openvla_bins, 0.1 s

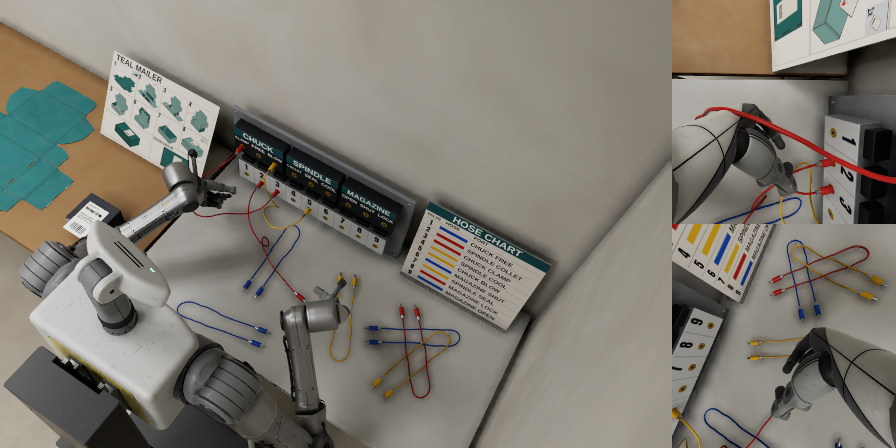R -29 199 1759, -38 -37 85, 62 58 53, 11, tips 16 31 122, 18 70 123, 7 47 80, -11 43 71. L -322 -92 1958, 86 10 50, 50 -29 -81, 12, tips 16 -31 122, 18 -71 123, 7 -47 79, -11 -43 71. Base. Camera 1715, 8 -54 -84

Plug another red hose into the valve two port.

128 128 128 128 128 128 27 128 128 128 128 128 128 128 128 128 128 128 128 118 142 117 128 131 134 28 128 128 128 128 128 128 128 128 129 128 128 128 128 128 128
